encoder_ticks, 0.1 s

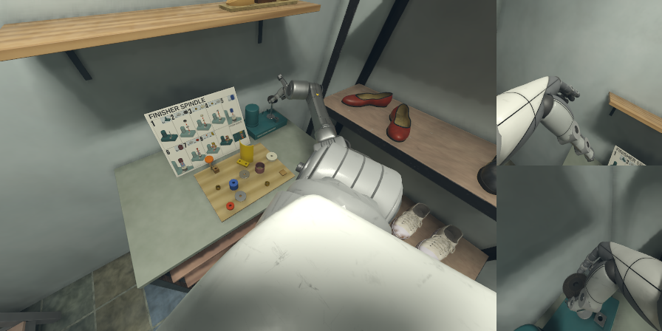R joints 4 51 44 63 -143 49 -127, 530 -865 173, 71 3 -71, 5 -100 0, 35, tips 12 12 134, 17 79 136, 7 49 67, -11 47 60. L joints 58 50 1 141 -128 96 -72, 504 107 562, 48 -77 -43, -88 -42 -23, 104, tips 9 10 133, 25 -112 135, 6 -113 135, -11 -113 131. Torso joints 819. Base. Head -53 50. Camera 100 -63 673, 38 -51 -77, -80 -60 0
2093,2629,2553,2769,420,2602,599,35,12,12,134,17,79,136,7,49,67,-11,47,60,2708,2618,2054,3647,596,3141,1223,104,9,10,133,25,-112,135,6,-113,135,-11,-113,131,819,0,0,2048,1447,2622

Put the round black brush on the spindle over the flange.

2099,2607,2556,2740,419,2566,570,20,12,24,133,17,67,134,7,48,68,-11,46,60,2708,2618,2053,3647,594,3140,1223,104,9,10,133,25,-112,135,6,-113,135,-11,-113,131,820,0,0,2048,1448,2621
